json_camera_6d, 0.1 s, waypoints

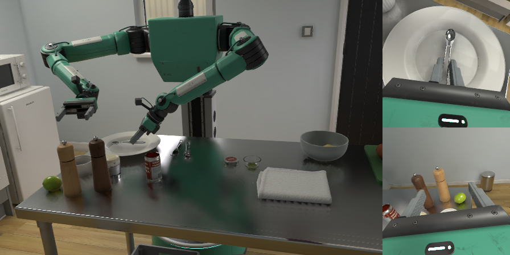R -412 -36 1232, -1 45 -89, -100 4 4, 90. L -233 50 1430, -67 70 26, 1 -34 94, 15. Camera 549, -4 -94 -33
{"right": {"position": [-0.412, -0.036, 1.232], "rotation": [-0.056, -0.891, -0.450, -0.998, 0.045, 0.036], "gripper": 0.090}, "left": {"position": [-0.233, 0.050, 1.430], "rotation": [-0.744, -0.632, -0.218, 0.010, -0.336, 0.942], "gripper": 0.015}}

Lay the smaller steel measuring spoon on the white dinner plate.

{"right": {"position": [-0.412, -0.037, 1.233], "rotation": [-0.048, -0.896, -0.441, -0.999, 0.040, 0.026], "gripper": 0.090}, "left": {"position": [-0.232, 0.060, 1.433], "rotation": [-0.745, -0.630, -0.219, 0.003, -0.332, 0.943], "gripper": 0.000}}
